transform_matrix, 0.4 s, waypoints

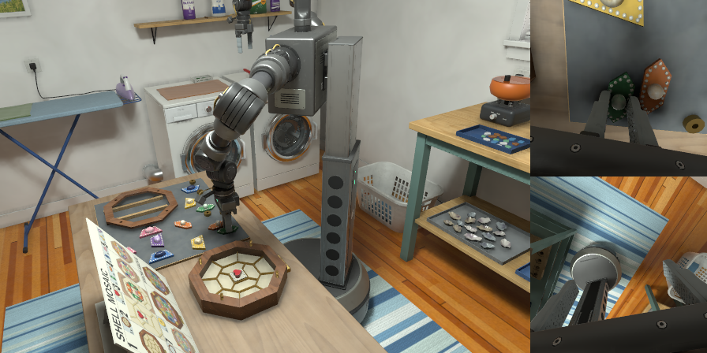R 453 -358 456, 0 0 -100, 0 -100 0, 110. L 156 524 32, 0 0 -100, 67 -74 0, 24. Base. Camera -385 1464 763, 35 -82 -46, -93 -37 -5
right matrix: 1.000 0.000 0.000 0.453 0.000 -1.000 0.000 -0.358 0.000 0.000 -1.000 0.456; gripper: 0.110
left matrix: 0.744 0.668 0.002 0.156 0.668 -0.744 0.001 0.524 0.002 0.001 -1.000 0.032; gripper: 0.024
base: 0.000 0.000 0.000

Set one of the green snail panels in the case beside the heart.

left matrix: 0.744 0.668 0.002 0.156 0.668 -0.744 0.001 0.524 0.002 0.001 -1.000 0.037; gripper: 0.000
